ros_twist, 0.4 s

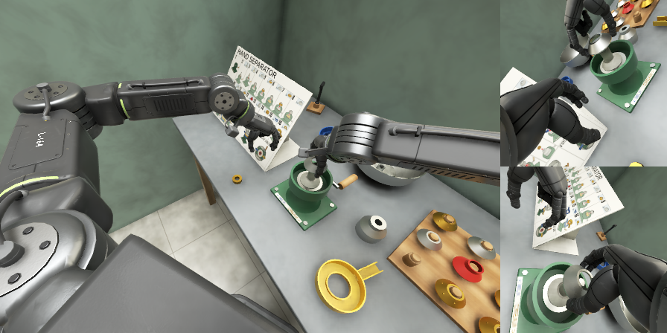R 498 43 939, 0 0 -100, 93 38 0, 55, tips 12 6 104, 20 74 105, 5 74 105, -9 35 50, -18 34 45. L 502 198 923, 0 0 -100, -64 77 0, 46, tips 12 -10 105, 20 -68 105, 5 -69 105, -8 -34 55, -18 -33 50. Base. Head 28 50. Camera 122 37 1337, 56 30 -77, 47 -88 0

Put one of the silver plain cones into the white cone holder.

right_twist: {linear: {x: 0.000, y: 0.001, z: -0.006}, angular: {x: 0.00, y: 0.00, z: 0.00}}
right_gripper: {position: 0.041}
right_thumb: {thumb_x: 0.000, thumb_y: 0.000, thumb_z: 0.000}
right_index: {index_x: 0.000, index_y: 0.000, index_z: 0.000}
right_middle: {middle_x: 0.000, middle_y: 0.000, middle_z: 0.000}
right_ring: {ring_x: 0.000, ring_y: 0.000, ring_z: 0.000}
right_little: {little_x: 0.000, little_y: 0.000, little_z: 0.000}
left_twist: {linear: {x: 0.000, y: 0.000, z: 0.000}, angular: {x: 0.00, y: 0.00, z: 0.00}}
left_gripper: {position: 0.046}
left_thumb: {thumb_x: 0.000, thumb_y: 0.000, thumb_z: 0.000}
left_index: {index_x: 0.000, index_y: 0.000, index_z: 0.000}
left_middle: {middle_x: 0.000, middle_y: 0.000, middle_z: 0.000}
left_ring: {ring_x: 0.000, ring_y: 0.000, ring_z: 0.000}
left_little: {little_x: 0.000, little_y: 0.000, little_z: 0.000}
cmd_vel: {linear: {x: 0.000, y: 0.000}, angular: {z: 0.000}}
head: {pan: 0.00, tilt: 0.00}
